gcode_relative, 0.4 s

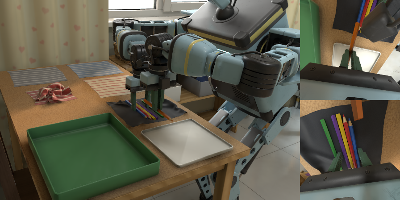R 476 -62 18, 0 1 -100, 100 -2 0, 49. L 506 96 88, -1 1 -100, -100 1 1, 10. Base. Camera 1028 847 506, -50 -77 -40, -85 53 5

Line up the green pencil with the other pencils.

T1 G91 G1 X0.1 Y0.1 Z13.8
T2 G91 G1 X0.0 Y0.0 Z0.0 A0.0 B0.0 C0.0 S7.4
